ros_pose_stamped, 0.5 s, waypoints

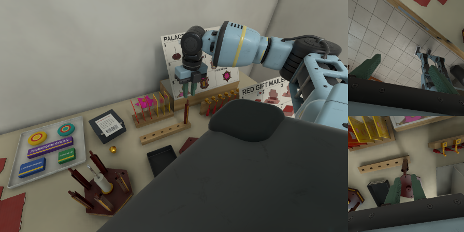R 445 -463 989, -1 1 -100, -33 -94 -1, 24. L 279 403 1147, 1 0 -100, 0 -100 0, 110. Base. Head -45 46. Camera 125 -57 1394, 49 -49 -72, -71 -71 0
right_pose: {position: {x: 0.4446, y: -0.4628, z: 0.9891}, orientation: {x: -0.986, y: 0.169, z: 0.004, w: 0.005}}
right_gripper: {position: 0.0237}
left_pose: {position: {x: 0.2793, y: 0.4027, z: 1.1471}, orientation: {x: -1.000, y: -0.001, z: -0.003, w: 0.002}}
left_gripper: {position: 0.1100}
base: {forward: 0.0000, left: 0.0000, turn_left: 0.000}
head: {pan: -0.785, tilt: 0.809}

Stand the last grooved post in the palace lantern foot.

right_pose: {position: {x: 0.4464, y: -0.4604, z: 0.9495}, orientation: {x: -0.986, y: 0.169, z: 0.004, w: 0.005}}
left_pose: {position: {x: 0.2794, y: 0.4027, z: 1.1470}, orientation: {x: -1.000, y: -0.001, z: -0.002, w: 0.002}}
